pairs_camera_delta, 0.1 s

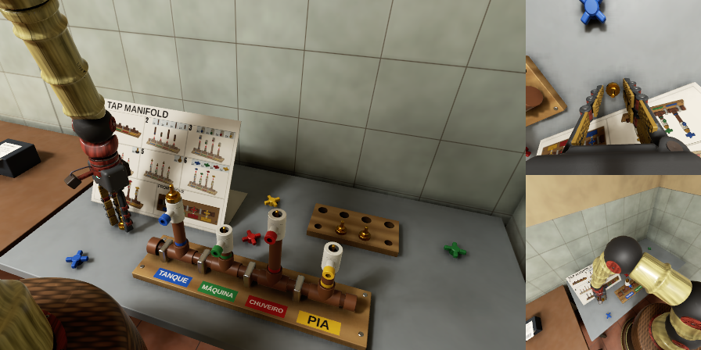R -371 120 892, -1 83 56, -75 -38 54, 41. Base. Camera 638, 2 -82 -57

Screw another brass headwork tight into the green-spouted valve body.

position x=+0 y=+0 z=+0 grip=-40
